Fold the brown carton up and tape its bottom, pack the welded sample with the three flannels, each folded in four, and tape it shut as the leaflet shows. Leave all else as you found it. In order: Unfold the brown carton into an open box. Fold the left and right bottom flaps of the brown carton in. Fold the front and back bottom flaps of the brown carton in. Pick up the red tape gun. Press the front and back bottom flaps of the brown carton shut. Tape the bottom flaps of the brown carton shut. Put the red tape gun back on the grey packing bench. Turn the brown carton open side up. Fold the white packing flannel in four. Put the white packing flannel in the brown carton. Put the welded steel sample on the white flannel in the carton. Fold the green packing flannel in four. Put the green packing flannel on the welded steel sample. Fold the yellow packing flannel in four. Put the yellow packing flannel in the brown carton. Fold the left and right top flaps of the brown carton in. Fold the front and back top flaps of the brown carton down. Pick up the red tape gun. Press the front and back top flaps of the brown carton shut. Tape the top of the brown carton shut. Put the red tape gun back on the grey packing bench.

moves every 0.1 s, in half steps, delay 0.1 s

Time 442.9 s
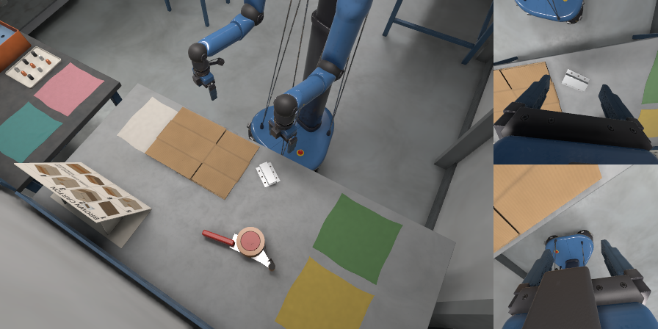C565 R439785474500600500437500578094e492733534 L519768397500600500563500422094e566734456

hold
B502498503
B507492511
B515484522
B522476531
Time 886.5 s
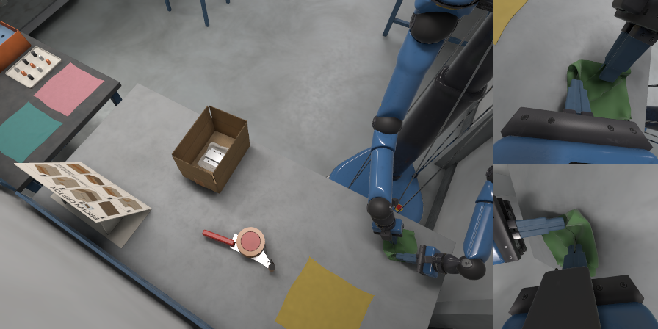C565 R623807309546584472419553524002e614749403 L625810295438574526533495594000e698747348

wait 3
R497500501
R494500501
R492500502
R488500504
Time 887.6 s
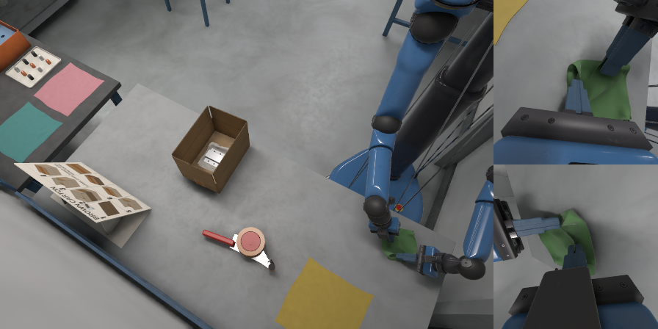C565 R620807311546584472419553524002e613749404 L625810295438574526533495594000e698747348

R497484501
R500482500
R500484500
R500486500
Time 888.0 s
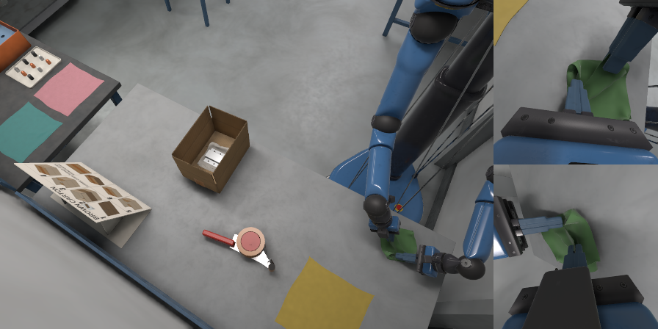C565 R620804311546584472419553524002e613749404 L624810295438574526533495594000e698747348

R500488500
R500490500
hold
hold
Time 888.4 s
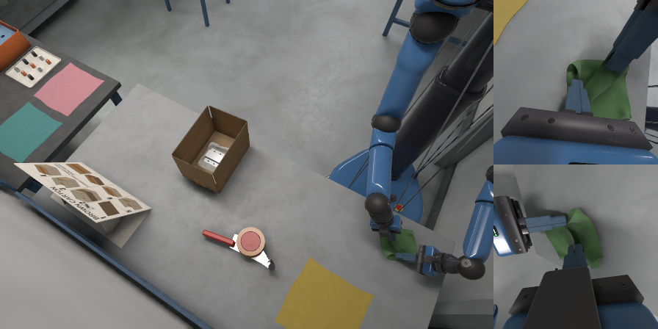C565 R620802311546584472419553524002e613750405 L624810295438574526533495594000e698747348

hold
hold
hold
R499500497
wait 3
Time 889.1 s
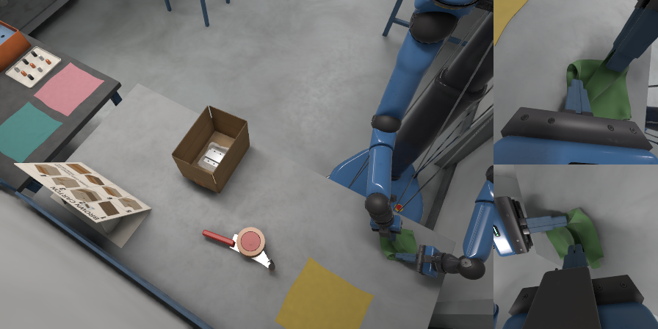C565 R620802311546584472419553524002e613749404 L624810295438574526533495594000e698747348

L505500496
L510494492501500498510
L512484489500500500507
L516476486498500499508
R503498502499498502500 L517474487
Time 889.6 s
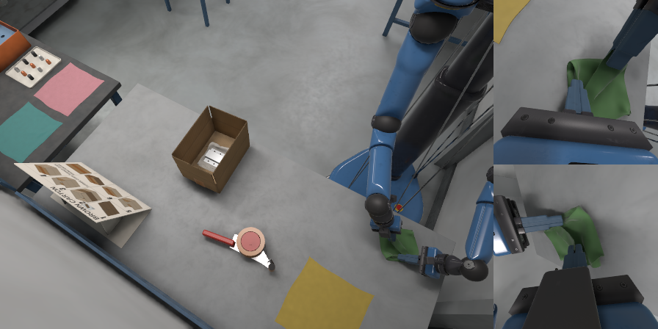C565 R620802310546584472419553525002e613749404 L626808293438574526533495594000e698747348

R506496501496494507500 L516474486500500500506
R507494500492490509500 L512478489
R509492501490486513500 L510484492
R511492502488484516500 L505492496
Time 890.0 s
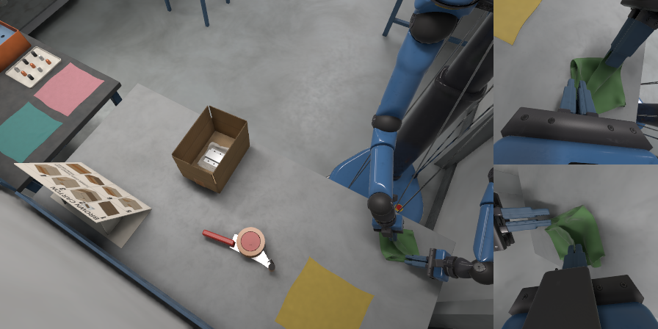C565 R621801311544585471416550521002e614750405 L629803291438574526533495594009e700747347

R513490501487482518500
R513488501486480519500
R512488503486482519500
R513490501486482519500
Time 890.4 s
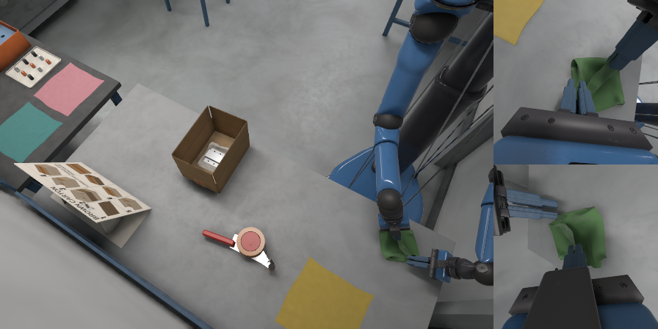C565 R624799311537587468409541505002e616751408 L630802290438574526533495594009e700747347

R513490501486480519500
R513492501487480518500
R512496503487480518500
R512498503488478519500
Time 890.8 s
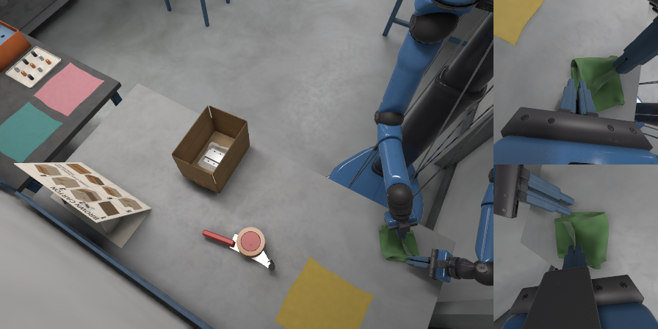C565 R627797311528588463404525485002e618752412 L630802290438574526533495594009e700747347

R514500504488478519500
R513504506489478517500
R513506506489478517500
R514506504489478517500
